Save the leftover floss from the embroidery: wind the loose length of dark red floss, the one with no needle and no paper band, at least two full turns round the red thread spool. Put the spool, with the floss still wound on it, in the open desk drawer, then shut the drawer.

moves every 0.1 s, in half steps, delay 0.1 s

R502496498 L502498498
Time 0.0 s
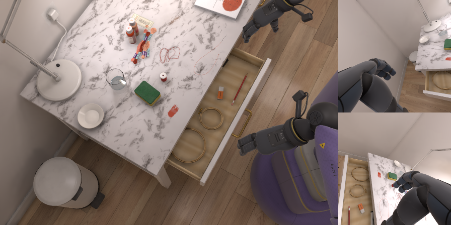C569 R560727403500600500403500476083t517489604i526592607m507592607e636722443 L546706303500600499597500524083t517511604i526408607m507408607e588668235

R502502498e494510497 L502504498e496522502
R502516498e491536491 L502518498e488562503
R500534498e488558484 L502536498e481594506
R498548500e484574478 L500548498e481608508
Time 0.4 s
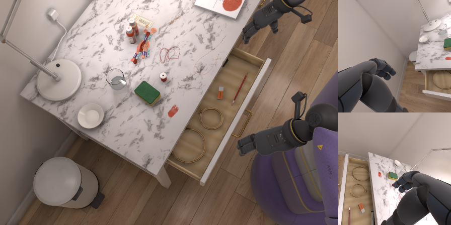C569 R560732403500600500403500476083t517489604i526592607m507592607e635728441 L546711303501600499597500524083t517511604i526408607m507408607e585680235

R496556498500500498500e486570480 L502552498500500500500e483608510
R496554498500500496500e489554491 L504548498e484598512
R496550498502500496500e490540499 L504540498e486592514
R498540498e488536503 L504530498e486576512
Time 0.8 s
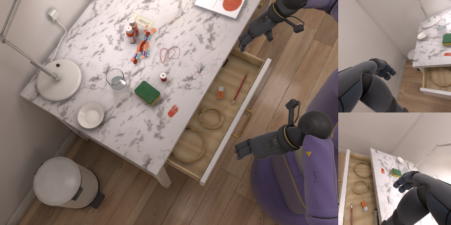C569 R559744403503600501403503476083t517489604i526592607m507592607e633741438 L546721302501600499597500524083t517511604i526408607m507408607e582701238

R500520498500500498500e485526504 L506516499e489542509
L504500498
R502496498
hold
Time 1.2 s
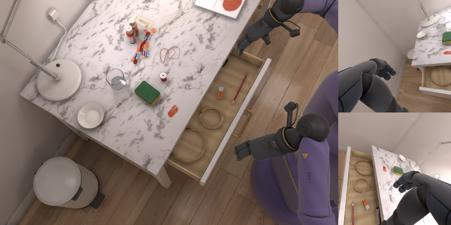C569 R558747403504600501403504476083t517489604i526592607m507592607e631745439 L547723303500600499597500524083t517511604i526408607m507408607e580706239

hold
R498500498t500501500i500499500m500499500
R484504498502504500500t500511501i500488500m500488500 L502500498
R468510498502510502500
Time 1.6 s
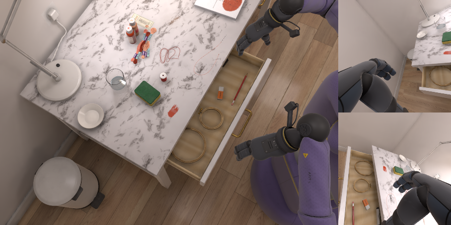C569 R557747402504600501403504477082t517492605i526589607m507589607e630744439 L546723303501600499597500524083t517511604i526408607m507408607e580706239

R448518498500514502500t500515501i500489500m500489500
R434526498500518502500t500508500i500489500m500489500
R424528497500522502500t500511501i500493500m500496500
R418530496500524502500t500504500i500497500m500497500
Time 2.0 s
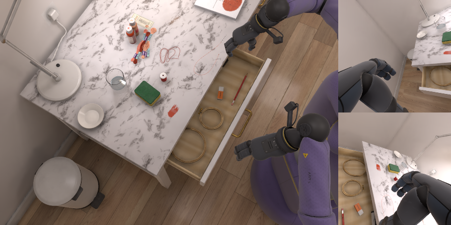C569 R543753402503600501401503490054t517506606i526575607m507575607e621740442 L546724303501600499597500524083t517511604i526408607m507408607e580706239

R414532498500524502500t500512499i500493499m500497499
R414532498500524502500t501523496i500483497m500491499
R422528499500522502500t500504500i500495500m500497500
R430524500502520502500t500491500i500502500m500502500
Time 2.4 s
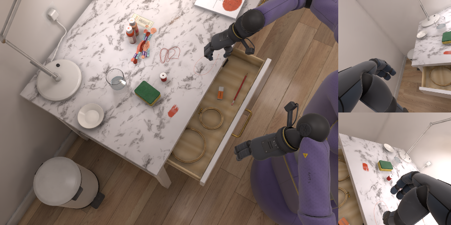C569 R522761402503600500400503509031t517521605i526567606m507567606e607731443 L546724303501600499597500524083t517511604i526408607m507408607e580706239

R432524500502520504500i500506501m500506501e443514475
R424524499500520504500t500491500e440556449
R418528494500522504500
R412530492500522502500
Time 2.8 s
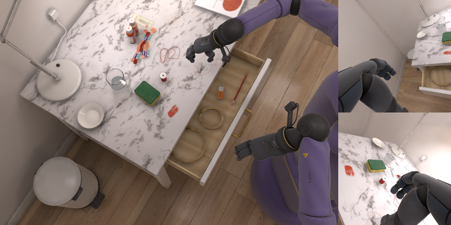C569 R506768402502600500403502524048t517509605i526572607m507572607e594738435 L546724303500600499597500524083t517511604i526408607m507408607e581706239

R412530494502524502500
R412528496502524504500
R416526496502522504500
R424524497500520504500
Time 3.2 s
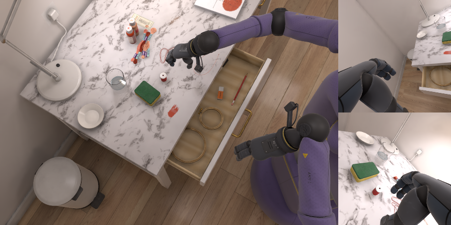C569 R489774401501600500408501538048t517508605i526572607m507572607e580744420 L546724302501600499597500524083t517511604i526408607m507408607e581706239

R436520496500518502500
R450516498500514502500
R462512499502512502500
R472508499502508502500
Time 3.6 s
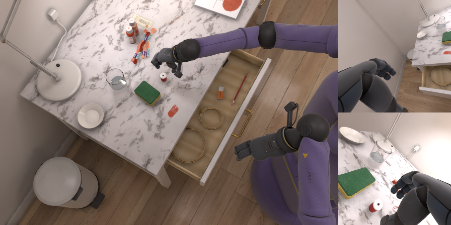C569 R477779401501600500413501548048t517508605i526572607m507572607e571744409 L546724302501600499597500524083t517511604i526408607m507408607e581706239

R480504498500506502500
hold
hold
hold
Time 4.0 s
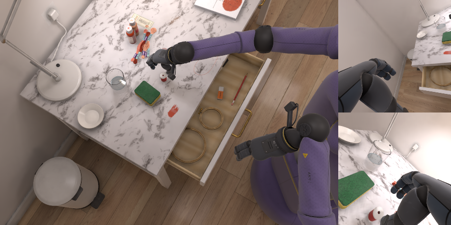C569 R474780401500600500414500551048t517508605i526572607m507572607e568743406 L546724303501600499597500524083t517511604i526408607m507408607e581706239

hold
hold
R504494498
R506494499
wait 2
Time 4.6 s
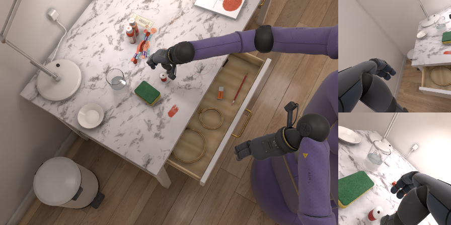C569 R475780401500600500414500551048t517508605i526572607m507572607e569743406 L546724303501600499597500524083t517511604i526408607m507408607e581706239

hold
R502514496t500504501i500498500m500499500
R503534492t500510500i500494499m500497500
R505546493t500504500i500498500m500499500
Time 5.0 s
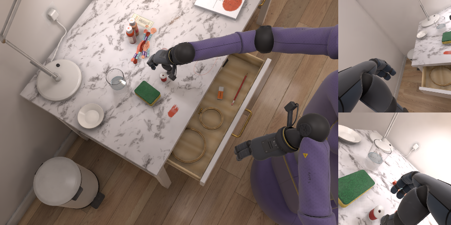C569 R475784400500600500414500551043t517512606i526571607m507571607e569744406 L546724303501600499597500524083t517511604i526408607m507408607e581706239

R505544493t500510499i500493499m500496500
R503536494t500498500i500498500m500498500
R502528498i500499500m500499500
R502520498
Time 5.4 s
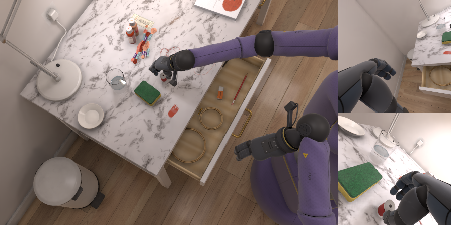C569 R475793400500600500414500551038t517514605i526567607m507567607e570747403 L546724303501600499597500524083t517511604i526408607m507408607e581706239

R504514498
R504506498
hold
hold
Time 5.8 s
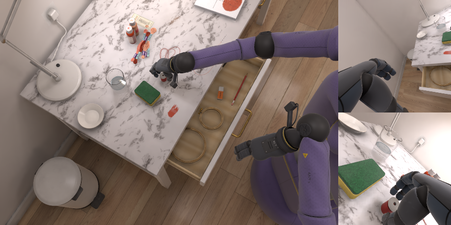C569 R475795399500600500414500551039t517513606i526568607m507568607e570748403 L546724303501600499597500524083t517511604i526408607m507408607e581706239

Rt500505500i500495500m500495500
hold
Ri500495500m500495500
Rt500504500i500495500m500495500
Rt500504500i500495500m500495500
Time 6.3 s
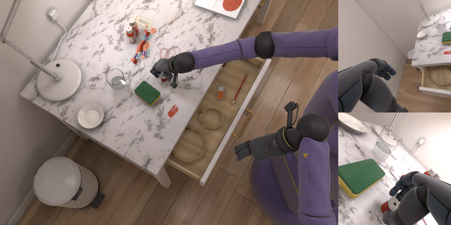C569 R475795399500600500414500551029t517518606i526562607m507562607e570748403 L546724303501600499597500524083t517511604i526408607m507408607e581706239

Ri500495500m500495500
R502496498t500504500i500495500m500495500
Rt500499500i500495500m500501500
R502496498i500494500
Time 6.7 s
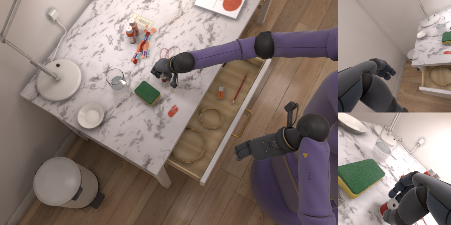C569 R475795400500600500414500551024t517519606i526558607m507558607e570748403 L546724303501600499597500524083t517511604i526408607m507408607e581706239

hold
hold
Ri500494500
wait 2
Rt500502499i500498499m500500499
Rt500510499i500494498m500496499
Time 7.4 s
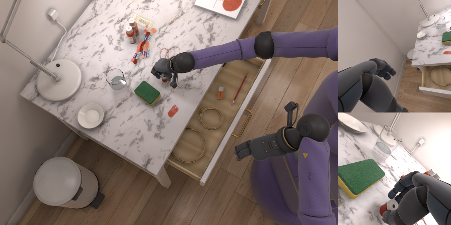C569 R475795399500600500414500551024t517517606i526557607m507557607e570748403 L546724303501600499597500524083t517511604i526408607m507408607e581706239

Rt501517497i500489496m500493498
Rt501522494i500485494m500492497
Ri500486494m500492497
Rt500521494i500485494m500491497
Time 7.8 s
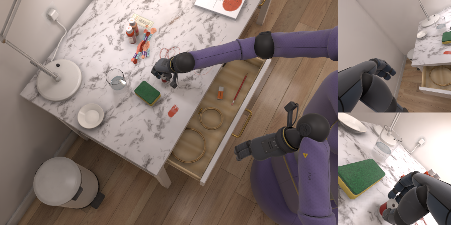C569 R475795399500600500414500551020t519521606i526556607m507556607e570748403 L546724303501600499597500524083t517511604i526408607m507408607e581706239

Rt498520494
hold
hold
R502476498 L501500492505500505500t500489501i500512500m500512500
R504452498 L500504484513500510500e506510464
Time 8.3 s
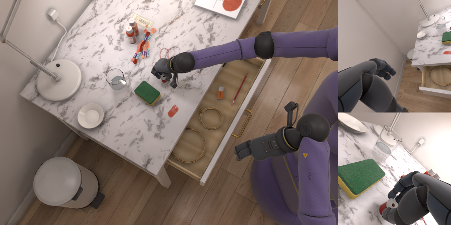C569 R475794399500600500414500551019t520520606i526555607m507555607e570747403 L546724302499600500597501524083t517509605i526410607m507410607e581707238

R504432497 L497510475519502512500t500487501i500511500m500511500e510518447
R507424489e492480515 L497512471524502515500t500488500i500511500m500511500
R516428470492494499500t496520494 L496514469528502517500t500496500i500503500m500501500
R526438449482488498500 L494516467530502520500t501483500i500512499m500507500
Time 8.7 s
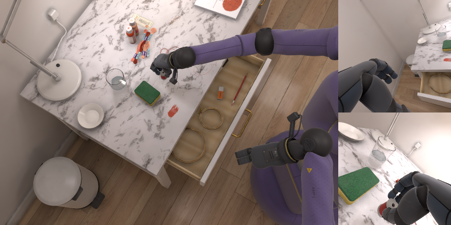C569 R475781398500600500414500550019t520520606i526555607m507555607e569744407 L545726298490598515597506524055t517495606i526424607m507424607e584713225

R537454430474484495500 L494518465530502520500t500496500i500505500
R540466416472482495500 L494516465530502520500m500505500
R541470408470480494500 L494516465530502520500t500492499i500507499m500504500
R541470408470480496500 L494518465530500520500t500501500i500501500m500501500
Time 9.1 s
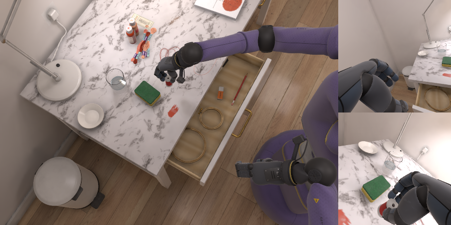C569 R483772382504598481408511539020t519520606i526555607m507555607e571747407 L543730292477591536596515524044t517489606i526429607m507429607e593725212

R543470410470480496500 L494520465530500522500
R543472410470480496500 L492520465530502522500e565548447
R541472410470480494500 L492520465530502520500
R541470410470480494500t495520494m500492498 L494518465530502520500
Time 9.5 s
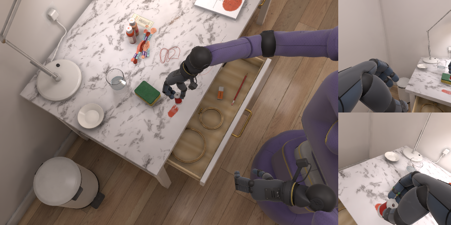C569 R492765359512590459404521519020t519520606i526555607m507555607e573751403 L540735284463574556593525528043t517489606i526430607m507430607e606735201

R541472410470480496500 L494520467530502520500
R541472410470480496500 L492520467530502522500
R541472410470480496500 L492520467530502522500
R539470410470482496500 L494520467530502520500
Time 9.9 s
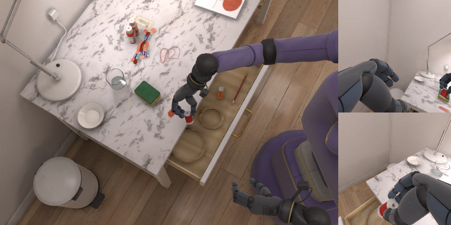C569 R500760342520581444403525502020t517520606i526556607m507556607e573755397 L538738278456557569590531532043t517489606i526430607m507430607e621745196

R539472410470482494500 L494520469532502520500
R541472410470480494500 L492520469532502520500
R541472410470480496500 L492520469530502522500
R541472410470480496500 L494520469530500522500
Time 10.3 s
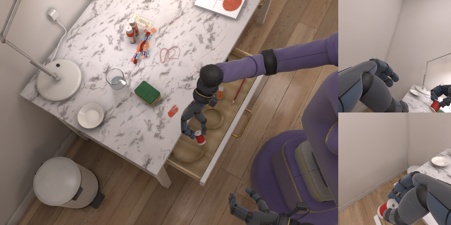C569 R508754322531566432405527483020t517520606i526556607m507556607e573758387 L536742272450533581585536538043t517489606i526430607m507430607e633756199

R541472410470480496500 L493522471530502520500
R539472412470480496500 L491522471530502520500
R536476420474482497500 L491520471530502520500
R531478429478486497500e498500470 L491520473530502520500
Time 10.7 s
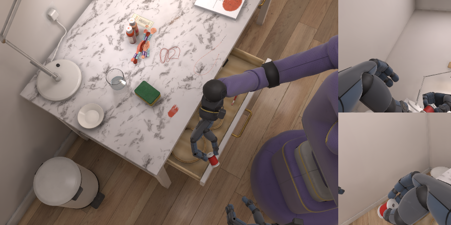C569 R516749303543549425410524464020t517520606i526556607m507556607e574761376 L534747265449507586580539545043t517489606i526430607m507430607e642768211

R527482443482488498500e493494489 L491520473530500520500
R521486458484490498500e492492497 L491520473530500520500e497532576
R516490470488494499500e494494497 L493518475528502519500
R513492475492496499500e494494497 L494516481524502517500
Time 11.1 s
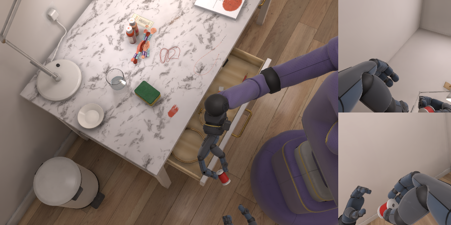C569 R521745291550539423413520454020t517520606i526556607m507556607e573760375 L532751259450481585575540553043t517489606i526430607m507430607e642775226

R508494487 L494512483519500512500
R504496497498498500500 L495506487515500510500
R502496500 L499504490511500507500
L499502494507500507500
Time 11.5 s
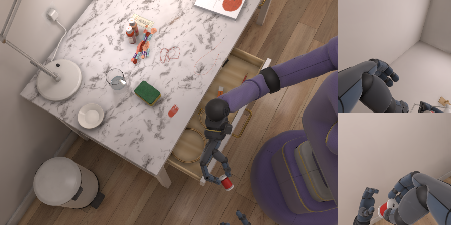C569 R522745289552537423414519452020t517520606i526556607m507556607e573759374 L531753255454465582572539558043t517489606i526430607m507430607e639776231

L500500496503500504500
hold
hold
hold
hold
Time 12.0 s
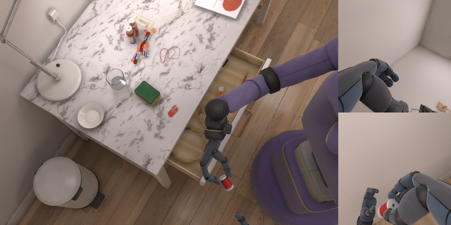C569 R522744289552537423414519452020t517520606i526556607m507556607e573759374 L530754254454462581571539559043t517489606i526430607m507430607e638776232

hold
R502498502 L504496500
L504494500
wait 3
R502498500 L502496518
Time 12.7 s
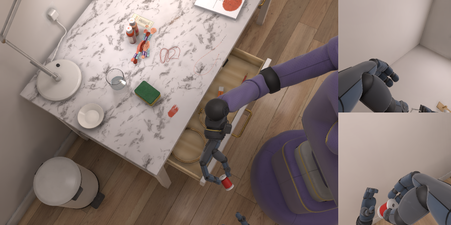C569 R522745289552537423414519452020t517520606i526556607m507556607e573759374 L531753254454462581571539559043t517489606i526430607m507430607e638776232

L503494539
L505492557
L507492561
L508494555
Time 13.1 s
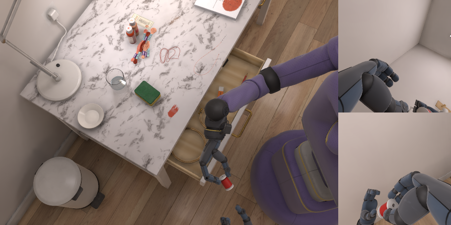C569 R522745289552537423414519452020t517520606i526556607m507556607e573759374 L531753263454462581571540559043t517489606i526430607m507430607e639777238

L505496545
L504496535
L503494525
L505496513
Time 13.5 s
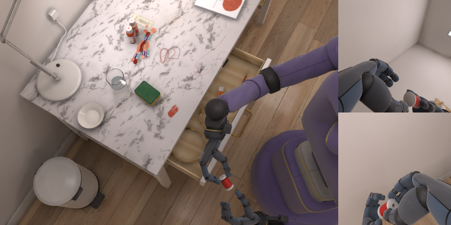C569 R522745289552537423414519452020t517520606i526556607m507556607e573759374 L532752273454462581571539559043t517489606i526430607m507430607e639778243

L503496504
hold
hold
L504488515t500499500i500501500m500501500
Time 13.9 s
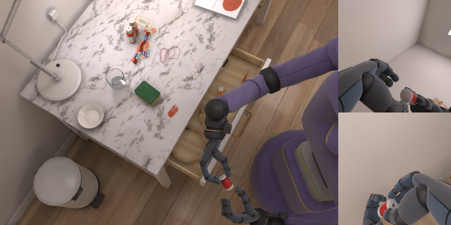C569 R522745289552537423414519452020t517520606i526556607m507556607e573759374 L532752273454462581571539559043t517489606i526430607m507430607e639778243

L507482527t499500500
L502482530
L495486526
L492486519
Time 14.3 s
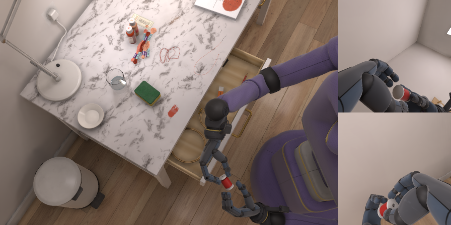C569 R522745289552537423414519452020t517520606i526556607m507556607e573759374 L531749279454462581571539559042t516489606i526431607m507431607e638778247

L494490513
hold
L500496502
Lt500495500i500505500m500505500
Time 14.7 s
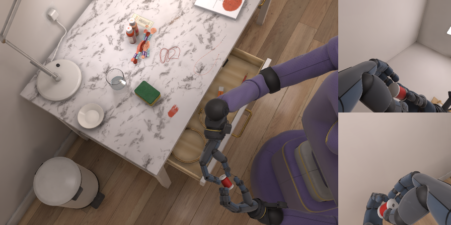C569 R522745289552537423414519452020t517520606i526556607m507556607e573759374 L530748281454462581571539559042t516489606i526431607m507431607e637778248

hold
Li500505500m500505500
Lt500496500i500505500m500505500
Lt500496500i500505500m500505500
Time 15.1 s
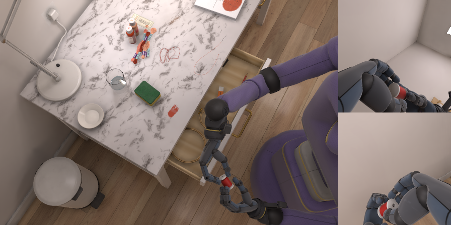C569 R522745289552537423414519452020t517520606i526556607m507556607e573759374 L530748281454462581571539559032t516484606i526437607m507437607e637778248

Lt500496500i500505500m500505500
Lt500495500i500505500m500505500
Lt500495500i500505500m500505500
Lt500495500i500506500m500506500
